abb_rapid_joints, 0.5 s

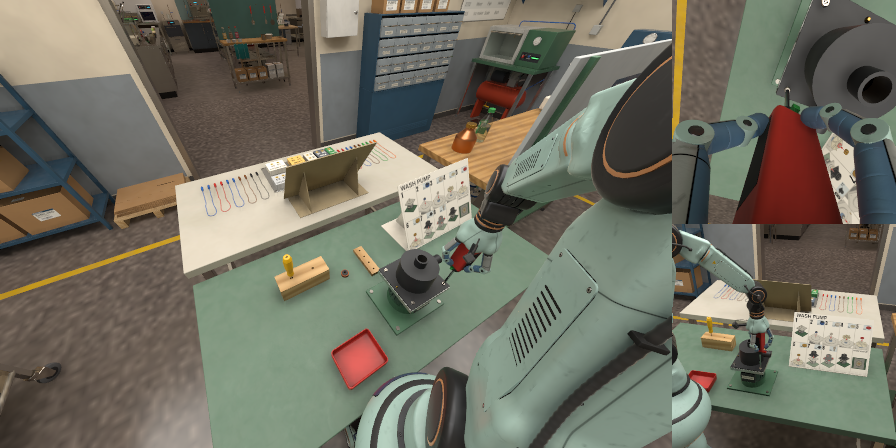R joints 43 6 125 4 45 -48, 269 -248 280, 0 -1 -100, 100 5 0, 36, tips 0 -23 143, 25 11 145, -26 12 145. Torso joints 316. Base. Camera 43 187 790, 66 -22 -72, -31 -95 0
MoveAbsJ [42.7,6.4,125.1,3.8,44.9,-48.1], vmax, fine, tool0;
g_MoveTo 36.1;
Set_thumb [0.0,-22.7,143.2];
Set_index [25.0,10.8,144.7];
Set_middle [-25.6,11.7,144.9];
Set_torso [316.5];
Set_base [0.0,0.0,0.0];

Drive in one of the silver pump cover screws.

MoveAbsJ [42.5,8.3,125.7,4.0,42.8,-48.0], vmax, fine, tool0;
g_MoveTo 21.3;
Set_thumb [0.0,10.5,120.4];
Set_index [-21.2,-12.3,103.9];
Set_middle [21.4,-12.5,104.0];
